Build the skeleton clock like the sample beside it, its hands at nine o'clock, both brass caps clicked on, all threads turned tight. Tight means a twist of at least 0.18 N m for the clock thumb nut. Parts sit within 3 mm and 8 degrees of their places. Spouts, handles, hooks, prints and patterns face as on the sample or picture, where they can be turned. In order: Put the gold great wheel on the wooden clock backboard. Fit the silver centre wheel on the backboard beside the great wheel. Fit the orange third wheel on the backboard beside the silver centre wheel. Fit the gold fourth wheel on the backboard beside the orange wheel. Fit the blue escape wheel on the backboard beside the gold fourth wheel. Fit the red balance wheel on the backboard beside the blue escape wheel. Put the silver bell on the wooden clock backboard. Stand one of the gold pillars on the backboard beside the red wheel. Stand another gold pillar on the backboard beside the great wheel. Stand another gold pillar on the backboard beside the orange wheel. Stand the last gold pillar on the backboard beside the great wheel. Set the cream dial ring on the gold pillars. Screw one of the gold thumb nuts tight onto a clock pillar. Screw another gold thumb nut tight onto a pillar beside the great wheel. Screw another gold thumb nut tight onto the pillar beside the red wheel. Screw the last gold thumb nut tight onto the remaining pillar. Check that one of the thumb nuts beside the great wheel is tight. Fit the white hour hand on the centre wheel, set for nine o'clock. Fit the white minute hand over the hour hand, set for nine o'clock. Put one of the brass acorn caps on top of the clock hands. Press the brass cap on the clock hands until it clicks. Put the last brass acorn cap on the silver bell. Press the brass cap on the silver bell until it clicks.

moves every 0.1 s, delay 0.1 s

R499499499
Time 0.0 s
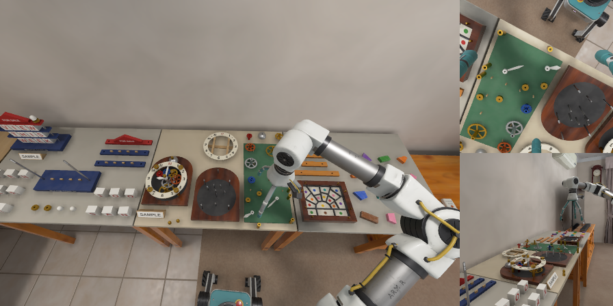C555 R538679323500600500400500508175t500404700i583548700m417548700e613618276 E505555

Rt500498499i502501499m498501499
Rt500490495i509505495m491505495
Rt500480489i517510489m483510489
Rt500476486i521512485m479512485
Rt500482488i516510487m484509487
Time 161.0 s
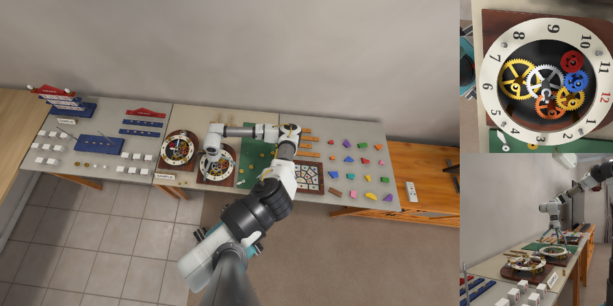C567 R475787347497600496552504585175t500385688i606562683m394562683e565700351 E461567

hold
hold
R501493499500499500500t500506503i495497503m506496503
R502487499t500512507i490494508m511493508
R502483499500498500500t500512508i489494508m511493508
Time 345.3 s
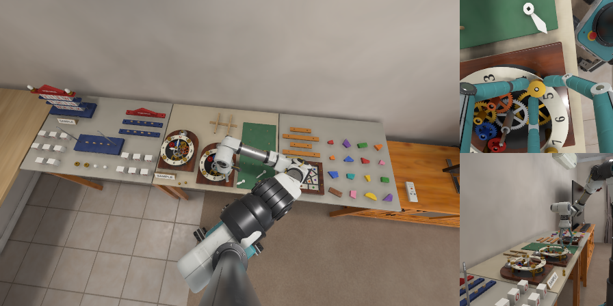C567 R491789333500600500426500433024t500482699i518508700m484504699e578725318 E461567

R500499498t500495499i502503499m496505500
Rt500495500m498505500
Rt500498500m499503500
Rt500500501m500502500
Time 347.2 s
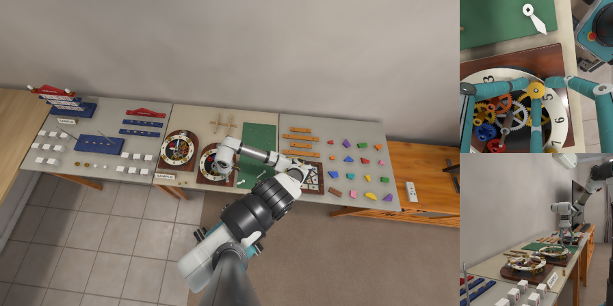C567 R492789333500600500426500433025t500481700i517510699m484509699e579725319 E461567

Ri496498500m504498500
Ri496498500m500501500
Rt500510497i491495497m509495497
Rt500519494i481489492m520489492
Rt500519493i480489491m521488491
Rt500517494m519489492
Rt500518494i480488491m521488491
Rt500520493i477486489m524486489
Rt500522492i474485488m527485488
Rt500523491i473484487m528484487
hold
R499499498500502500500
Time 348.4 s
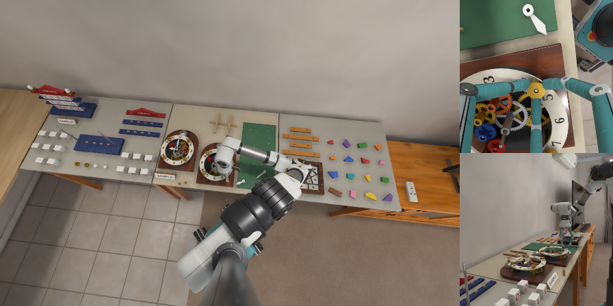C567 R492789333500600500426500433019t500484699i513507699m486508699e579725318 E461567

R499498498500510500500
R499498498501519500500e503499499
R499498498501525500500e504497502
R499498498500525500500t500522492i472487487m527482487
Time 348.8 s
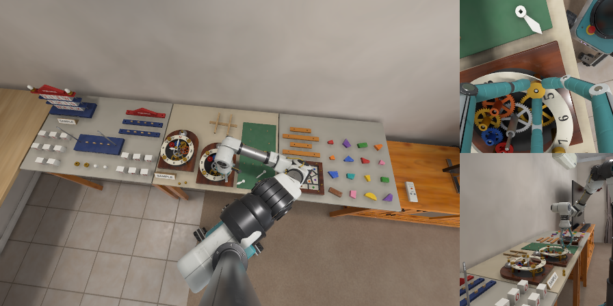C567 R492789333500600500415500448018t500485698i514505699m487510699e579725318 E461567

R499498498500518500500t500518494i474491489m522482489
Rt500516495i476495491m517482491
Rt500518494i472494490m519480490
Rt500521493i470493488m522477488
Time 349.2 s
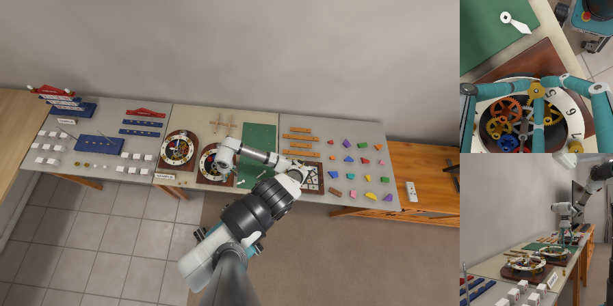C567 R492789333500600500408500462018t500485699i515504699m488511699e578726317 E461567

Rt500522492i468493487m523476487
R499499499500502500500i468494487
R499499498500509500500m522475486
R499498498500516500500i467495486
R499498498500515500500i467496487m522474486
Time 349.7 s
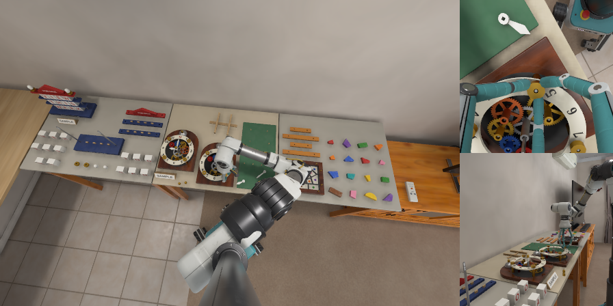C567 R492789333500600500406500467018t500485698i514503698m488511699e578727316 E461567

Ri467498487m521473486
hold
Ri467500487m520471486
hold
Rt500516495i477494492m519483491
Rt500506499i491500498m505492498
Rt500499500i501500500m499500500
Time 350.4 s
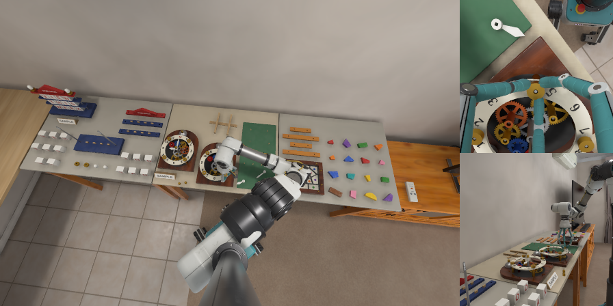C567 R492789333500600500403500476018t500484699i514502698m489512699e577728315 E461567

Rt500499500i501502500m498500500
R500499499t500499500i501502500m498500500
Rt500499500i501502500m498501500
Rt500497500i502503500m497501500
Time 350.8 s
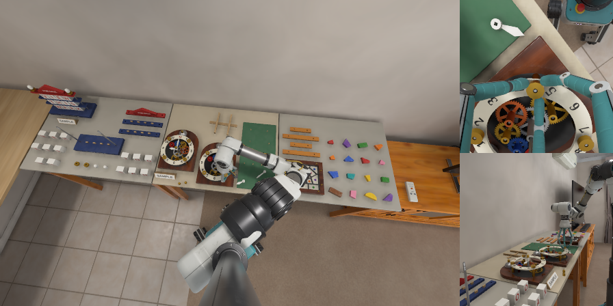C567 R492789333500600500403500477024t500481699i517504699m486513699e578728315 E461567

Rt500497499
Ri502502500
Rt500499500i502503500m498499500
Rt500499501i501504501m497498501
Ri501504501
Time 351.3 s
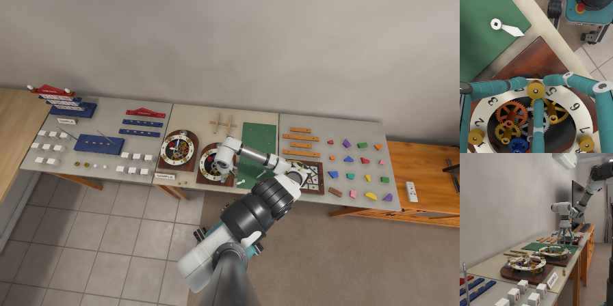C567 R492789333500600500403500477030t500478699i520508699m482513699e578728315 E461567

Rm498499500
Ri500502500
Ri500501500
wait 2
R498488499500497500500t500498500i501501500m498501500
R494478499500492500500
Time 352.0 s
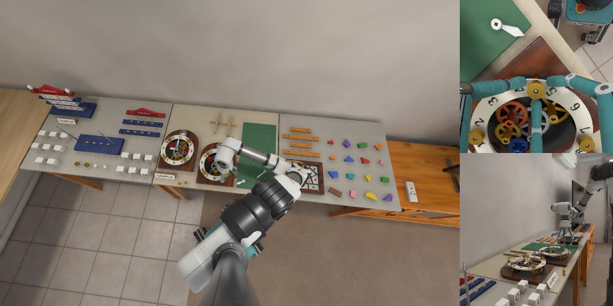C567 R492788333500600500403500476033t500477699i520511700m480512699e578728315 E461567

R479474501500480500500e485490530
R464479503500468500500e473483549
R453487505500459500500e463479557
R451494505500455500500e459480551
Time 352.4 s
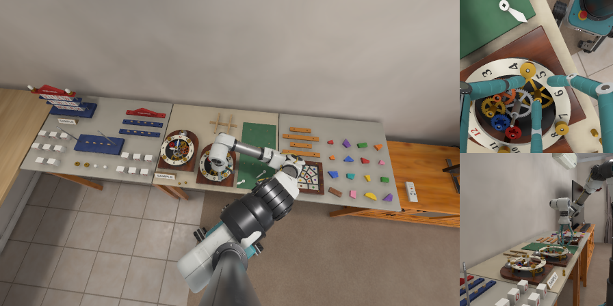C567 R483781334500600500413500451036t500476699i521512700m479513699e572726324 E461567

R450499504500454500500e457488537
R452502503500455500500
R458507503500462501500
R468511503500471501500
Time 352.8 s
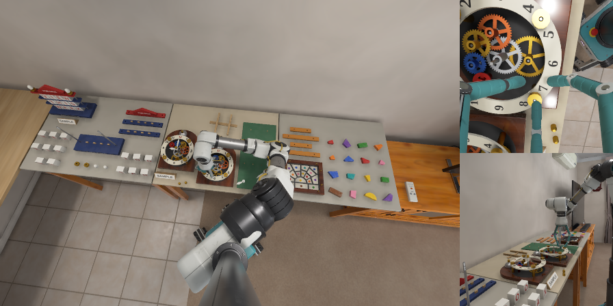C567 R466781336501600500453501412036t500476699i521512700m479513699e555721339 E461567

R482512501500483501500
R493510500
R499509499
R500508498500500500500
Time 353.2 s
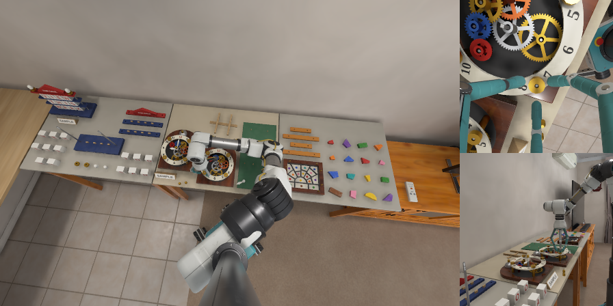C567 R460786337500600500472500404036t500476699i521512700m479513699e548722341 E461567

R500508498
R500507498
R500505499
hold
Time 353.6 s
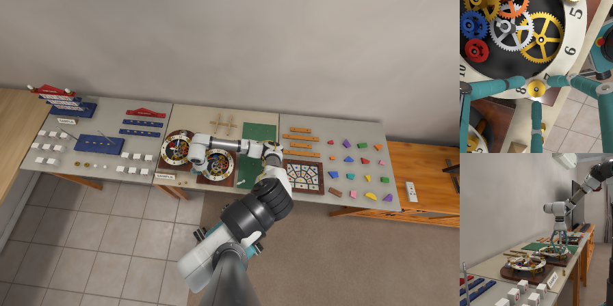C567 R460789337500600500472500404036t500476699i521512700m479513699e549723340 E461567

hold
hold
Rt500503500i497498500m502499500
R500499498t500505500i495497500m504497500
Rt500505500
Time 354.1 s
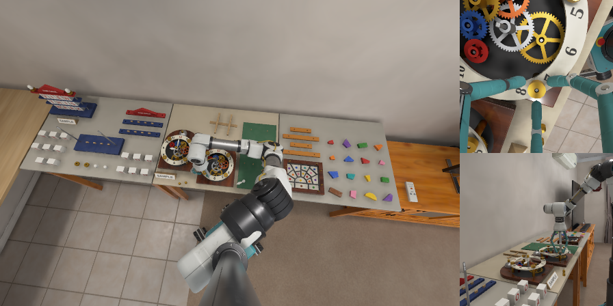C567 R460789337500600500471500404033t500477699i519511700m480512699e549723340 E461567

Rt500505500i495497500m504497500
Rt500505500i495497500m504498500
Rt500501500i499499500m504498500
Rm504498500
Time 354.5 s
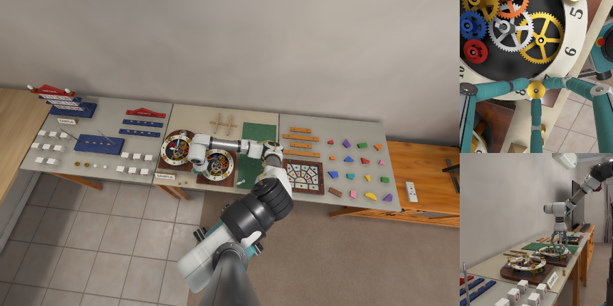C567 R460789337500600500471500404023t500482700i515509700m484509699e549723340 E461567

Rt500505499i494496498m504498499
Rt500514495i483490493m514492494
Rt500519493i476487490m520489491
hold
Rt500516495m520488492
Rt500517494i477487490m521487491
Rt500519493i474485488m524485489
Rt500517494i476487490m521487490
Rt500519493i474486489m524486489
R499498498500502500500t500523491i470484486m528483486
R500498498500513500500
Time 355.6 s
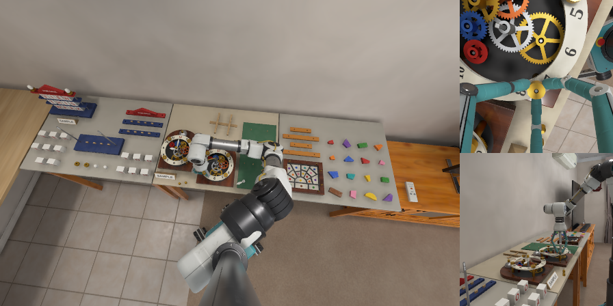C567 R460789337500600500471500404019t500484699i514507699m486508699e548723340 E461567

R500498498500525500500
R500498498500533500500t500522492i469485486
R500498498500534500500e502507493
R500498498501524500500i467489486m525479487
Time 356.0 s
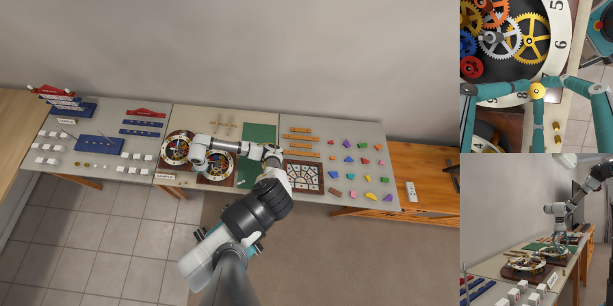C567 R460789337500600500440500420018t500485698i515503699m489512699e549726337 E461567

Ri466492486m523476487
Ri465494486m521474487
Ri464495486m521473487
hold
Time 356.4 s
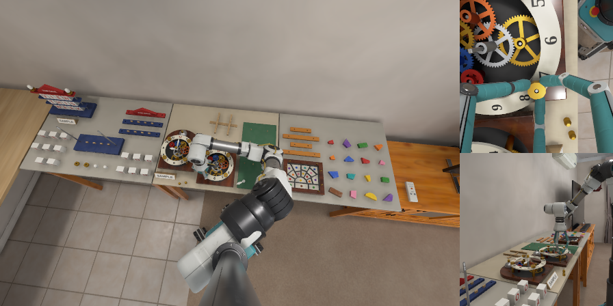C567 R460789337500600500433500426018t500485698i516503699m490512698e549726336 E461567

R500498498500502500500i463496486m521472487
R500498498500509500500
R500498498500516500500i463497486m521471486
R499498498500515500500
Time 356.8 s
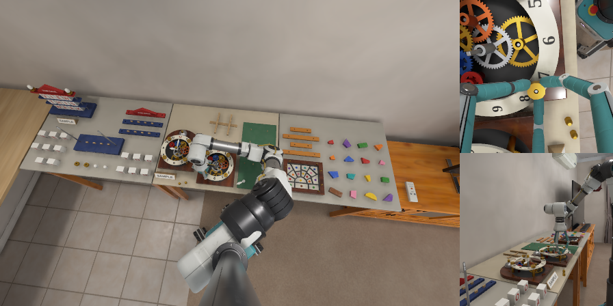C567 R460789336500600500426500432018t500485698i514504699m488511699e548727335 E461567

Ri463499486m521471486
hold
Rt501523492i468492487m521470486
Ri487482492m522472485
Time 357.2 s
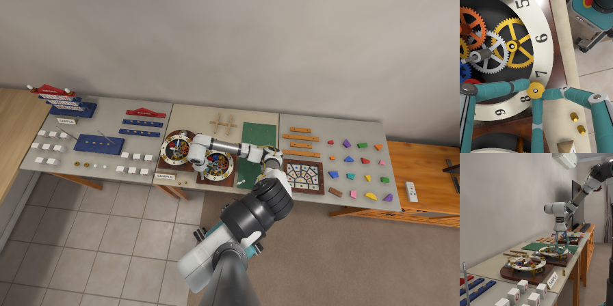C567 R460789337500600501422501438018t500486698i486509690m485498697e548727335 E461567

R500498496t501518494i503484499m522491491
R497494495t500512496i511493504m512510499e502495505
R497490495t500509497i512497504m508512501e502491509
R497487495t500507498i513499505m506513502e502489511
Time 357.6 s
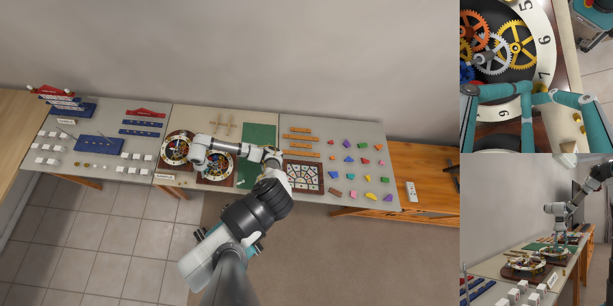C567 R460788337500600501421501438012t500488698i489501691m493488693e548727335 E461567

R498487495t500504499i509500503m503513502e502490510
R498491497t500505499i503498501m506508501e502492508
R500495499t500496503i508501505m499511505e504495504
Rt500499503i504499504m501506504
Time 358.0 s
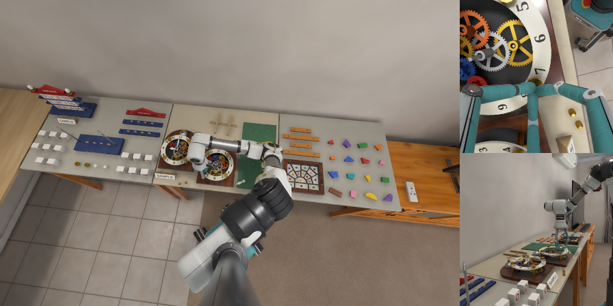C567 R460785336500600500422500438001t500492698i502503697m492501697e548724339 E461567

Rt500501502i502499503m502503502
Rt500505500i497498500m504498500
Rt500506500m505497500
Rt500502499m502499499
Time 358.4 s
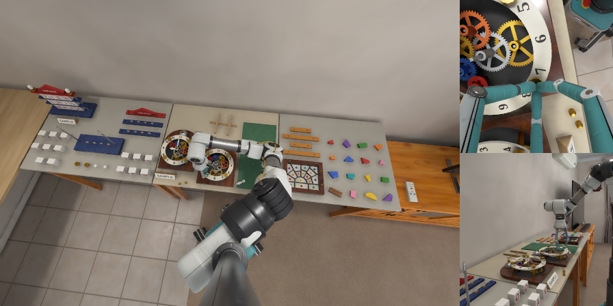C567 R460785337500600500422500438000t500493700i505503700m494504700e548724339 E461567

Rt500505498i493496497m506496497
hold
R500497499t500498499i500500499m499500499
R500496500t500487500i511506500m489506500
Rt500481500i517510500m484509500
hold
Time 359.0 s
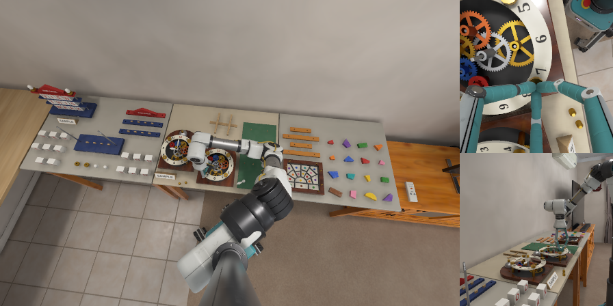C567 R460784337500600500422500438005t500490699i506504699m492504699e548724339 E461567

Ri509505500
hold
Rm499501500
R500500498t500501500i499499500m501500500
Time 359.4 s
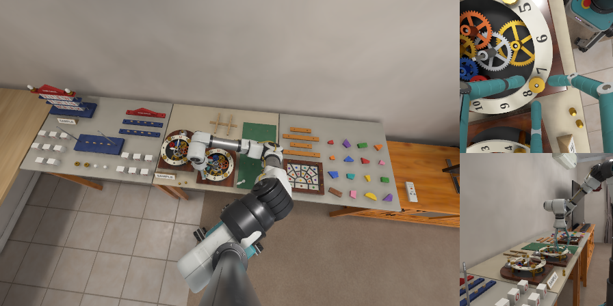C567 R460784337500600500422500438038t500475699i522513700m478512699e548724339 E461567

R500502498t500505499i493496498m507496498
R500506498t500502500i498499500m502499500
R499508499t500504499i495497499m504497499
R499509498t500499501i502501501m498501501
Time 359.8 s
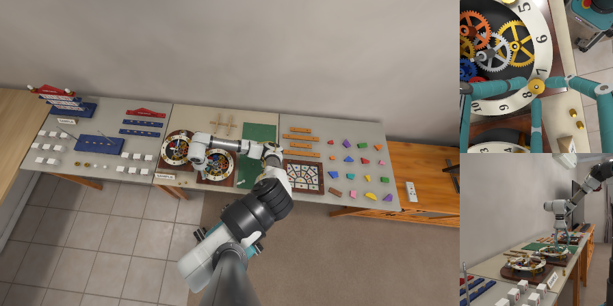C567 R460786337500600500422500438030t500478699i518510699m482510699e548724339 E461567

R499508498m498501501
R500507498
hold
hold
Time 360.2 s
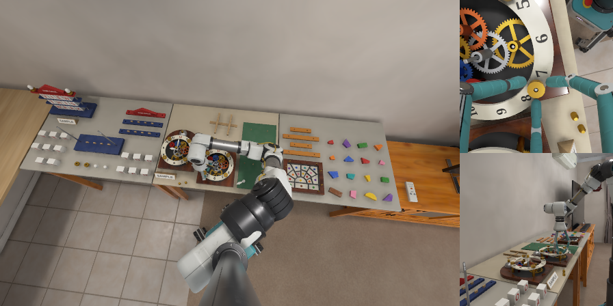C567 R460789337500600500422500438032t500477700i519511699m480511700e548725338 E461567

hold
Rt500502500i499500500m501499500
R499500499t500506500i496498500m505497500
hold
Rt500506500i496498500m505498500
Rt500501500i496498500m505497500
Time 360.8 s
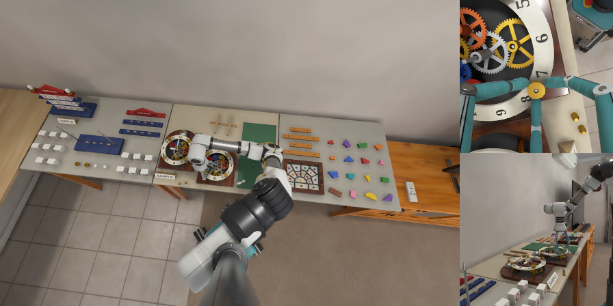C567 R460789337500600500422500438024t500482700i516509699m484509700e548725338 E461567

Ri496497500m501500499
Rt500505498i497498499m504498498
Rt500515495i487492494m515492494
Rt500520493i479488491m523487491
Ri480488491m521487491
Rt500518494
Ri481488492m519486492
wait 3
R500499498500510500500
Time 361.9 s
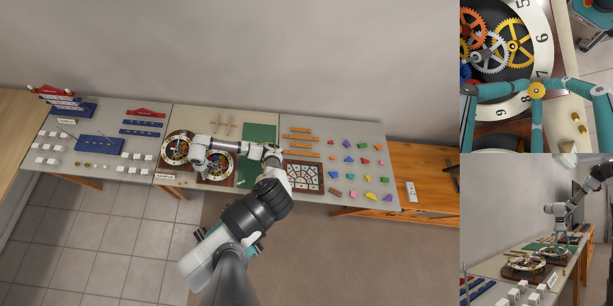C567 R460789337500600500422500438019t500484699i514508699m487509699e548725338 E461567

R500499498500519500500
R500499498500526500500
R500499498500526500500t500520493i477488490m520482490
R500499497500519500500t500522492i472488488m522480489
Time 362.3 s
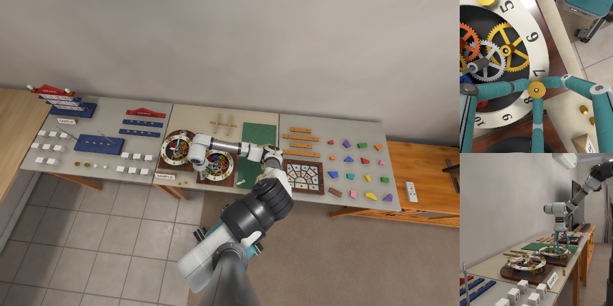C567 R460789337500600500408500461019t500484699i516506699m488509699e548727335 E461567

Rt500524490i468488486m524479487
Rt500524491i467489486m523479488
hold
R500498496i467490486m522479488
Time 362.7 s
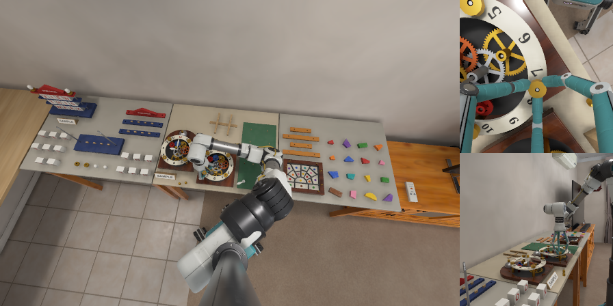C567 R460789337500600500405500468018t500485699i517505699m489508699e548728334 E461567

R500498496500502500500
R500499496500509500500
R500499496500516500500
R499498496500514500500i466491486
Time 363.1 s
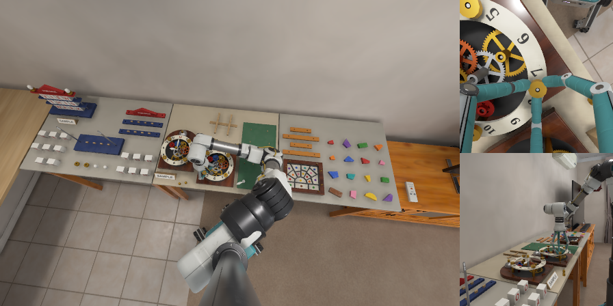C567 R460789337500600501403500477018t500485699i517505699m488507699e548729333 E461567

hold
R499498496500503500500i465492486
hold
Ri464493486
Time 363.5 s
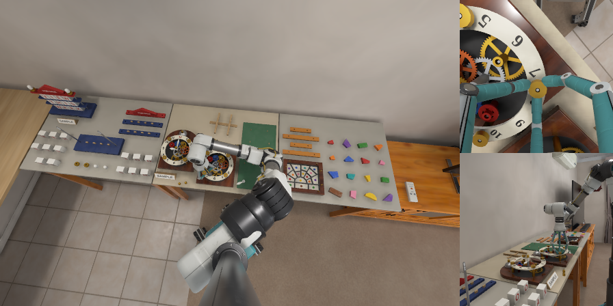C567 R460789337500600501401500483018t500485699i517505699m488508699e548729332 E461567

Rt501518494i473495490m518484491
R499498498500501500500t500506498i493498498m508494497
R499495499500500500500t500499500i503500500m502500499
R500486498500496500500t500498500i504501500m501500499
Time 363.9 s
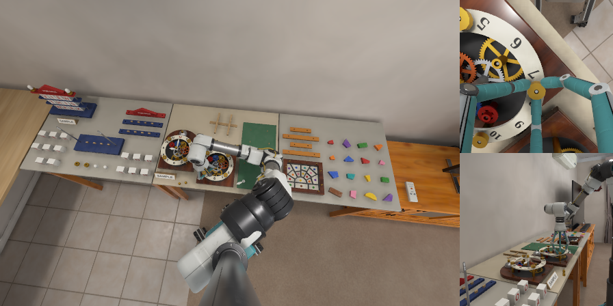C567 R460789336500600500401500483020t500484699i515505699m485509700e548730332 E461567

R505476498500490500500t500498500i504502500m501500499
R519474496500477500500t500498500m500500499
R535479494500465500500t500494500i505504500m494504500
R545488492500457500500t500494501i503505501m493503501
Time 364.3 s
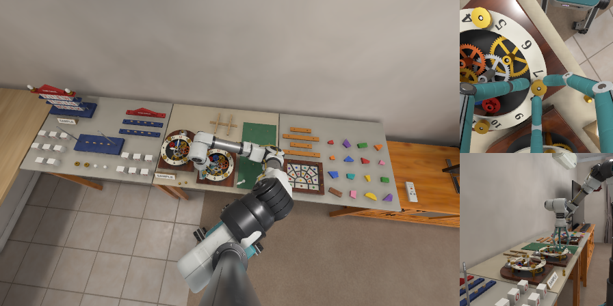C567 R466781336500600501408500460027t500480699i520507699m484510699e554724337 E461567

R548496491500454499500
R546502491500453499500t500498500
R544504491499452499500i500501500
R543506491499452499500
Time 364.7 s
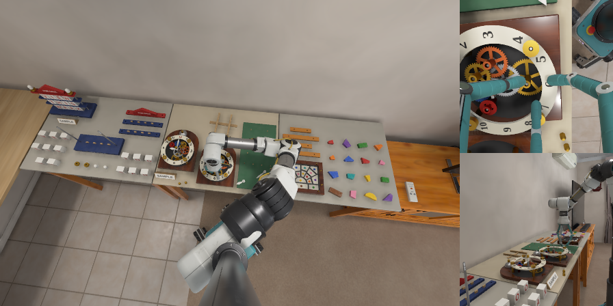C567 R482781333500600501446500416036t500476699i522511700m479512700e571712340 E461567

R542507492500452500500
R542507492500453500500
R542508492500453500500
R542509491500452499500
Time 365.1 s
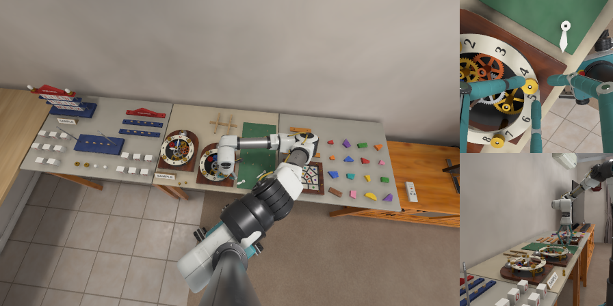C567 R497784331500600501502501400036t500476699i522512700m479512700e585697340 E461567

R543511491500452499500
R543515491500452500500
R542519492499454500500
R535523493499460500500
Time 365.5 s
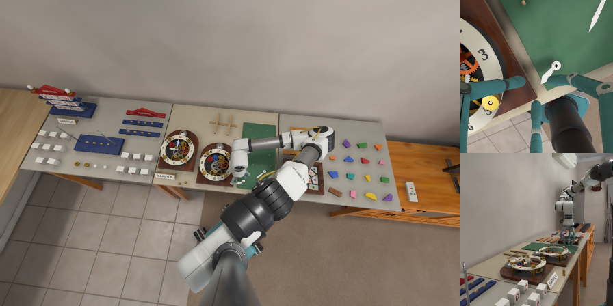C567 R513790328500600500558500418036t500476699i522512700m479512700e594683339 E461567

R524523496500469500500
R512516497500481500500
R505507498
hold
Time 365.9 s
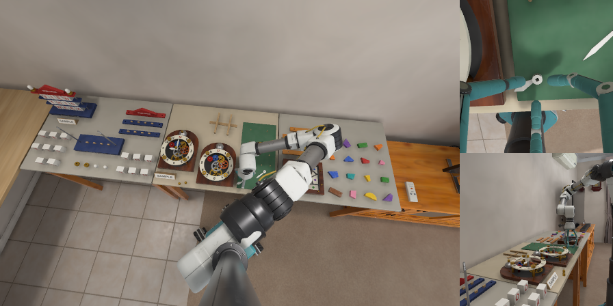C567 R519796327500600500579500438036t500476699i522512700m479512700e596680338 E461567

hold
hold
R499510499i498500500m501500500
R500520500t500506498i491495497m509495497
R500523500t500501500i498499500m502499500
